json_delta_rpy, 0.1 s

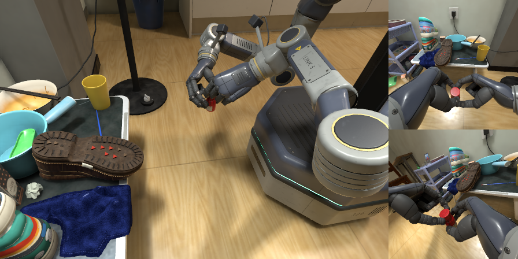R 446 -50 362, -27 79 -54, 94 33 0, 20, tips 16 29 124, 23 65 125, 6 63 125, -10 43 56, -22 42 51. L 442 -41 400, 24 -50 -83, -91 -41 -2, 10, tips 13 -30 124, 15 -65 125, 6 -45 63, -10 -43 56, -22 -42 51. Camera 603 472 794, -15 -68 -71, -98 18 3

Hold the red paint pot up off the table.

{"right": {"grip": 0.05}, "left": {"position": {"x": 0.0, "y": -1.0, "z": -0.9}, "rotation": {"roll": 0.1, "pitch": 0.5, "yaw": 0.0}, "grip": 0.00}}
